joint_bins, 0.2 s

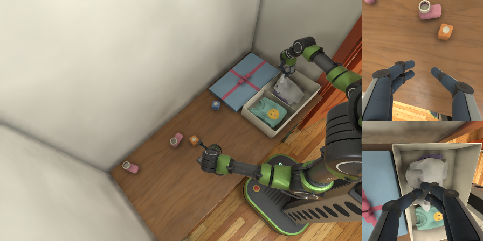R joints 17 0 86 11 -60 157, 463 -330 151, -21 -1 -98, -98 -5 21, 0, tips 0 -8 144, 12 4 146, -12 3 145. L joints 32 -10 94 37 -84 52, 428 351 153, 34 17 -93, 11 -98 -14, 32, tips 0 25 146, 12 -24 147, -12 -24 146. Torso joints 837. Base. Camera 155 529 1257, 42 -18 -89, -65 -75 -15

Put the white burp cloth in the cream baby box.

130 121 132 129 130 125 0 128 128 128 128 128 128 128 128 128 128 128 128 128 128 128 66 128 128 128 128 128 128 128 128 128 128 128 128 128
